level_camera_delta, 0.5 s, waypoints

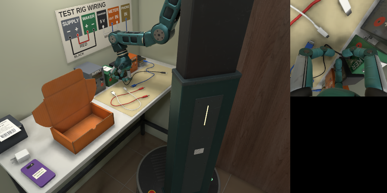R -147 601 1059, -22 96 17, -76 -28 59, 22, tips 0 -20 138, 16 9 137, -17 10 137. Base. Camera 641, -1 57 82, 100 1 0

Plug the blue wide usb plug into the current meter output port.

R536464486524465528498t500502499i499499500m501499500
